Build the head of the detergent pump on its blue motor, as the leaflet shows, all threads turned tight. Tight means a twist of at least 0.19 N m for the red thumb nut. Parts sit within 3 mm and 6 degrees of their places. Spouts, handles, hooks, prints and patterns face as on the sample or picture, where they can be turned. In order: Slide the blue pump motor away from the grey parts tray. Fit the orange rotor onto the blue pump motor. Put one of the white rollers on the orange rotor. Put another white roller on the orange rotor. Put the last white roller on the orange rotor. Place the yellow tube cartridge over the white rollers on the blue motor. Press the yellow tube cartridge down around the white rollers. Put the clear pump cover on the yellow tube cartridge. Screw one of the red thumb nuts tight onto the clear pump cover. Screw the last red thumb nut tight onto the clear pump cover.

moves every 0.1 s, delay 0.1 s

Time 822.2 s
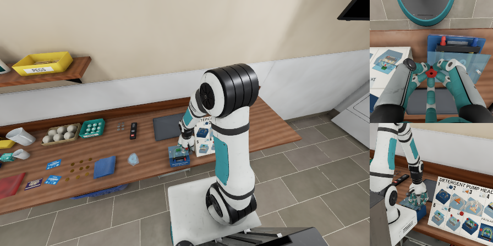C550 R504692355501600500431500572019t500482645i518494645m510514645r489513645l483495645e524541307

R500498499500552501500
R499498499500552500500
R499498499500552500500m492488492r511490491l515503491
R499498499501552501500
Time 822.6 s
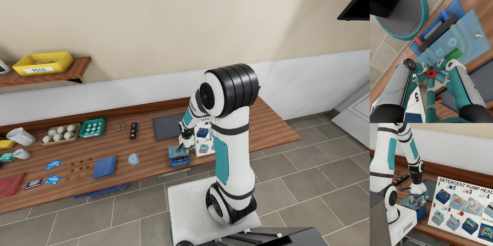C550 R504692355501600500502500600019t500482645i518495645m510515645r489513645l483495645e524541308

R499498499501552501500
R499498499500552500500
R499498500500552500500
R499497500501552501500
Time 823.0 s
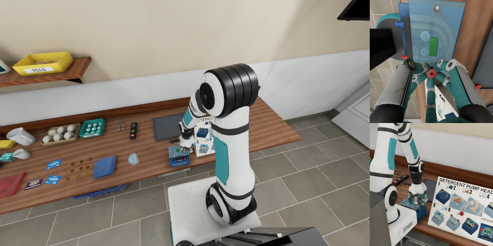C550 R504692355501600500571500570019t500483644i518495645m510515645r489514645l484496644e524541308

R499497500501552501500
R499498500500552500500
R499498500500552500500
R500497500501552500500
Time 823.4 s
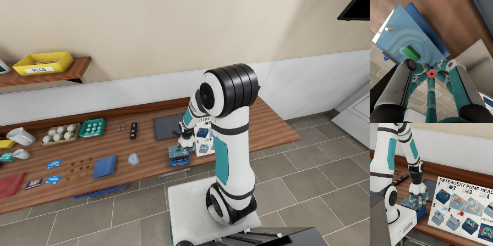C550 R504692355501600499600499500019t500483644i518495645m510515645r490514645l484496644e524541308

R500497500501552500500
R500497500501549501500t500506497i490503495m494491495r507492495l510501495
R500497500501541501500t500502499i497501499m498498499r502498499l502500499
R500497500500531500500t500499500i500500499m500501500r499500500l499500500
